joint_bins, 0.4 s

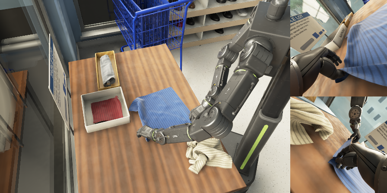R joints 26 -6 -98 81 -11 -52 56, 245 254 818, 10 15 -98, 56 81 18, 0, tips 15 48 102, 17 58 105, 5 34 103, -11 41 102, -23 43 92. L joints 25 69 -72 76 50 11 23, 463 440 818, 25 -7 -97, -93 25 -26, 23, tips 13 -21 104, 18 -57 105, 3 -57 105, -11 -57 102, -23 -59 92. Torso joints 841. Base. Camera 124 1065 1906, 31 -60 -74, -90 -43 -3

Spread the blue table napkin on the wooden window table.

128 128 128 128 128 128 128 0 128 128 128 128 128 128 128 128 128 128 128 128 128 128 128 148 127 104 115 112 137 152 69 128 128 128 128 128 128 128 128 128 128 128 128 128 128 128 128 128 128 128
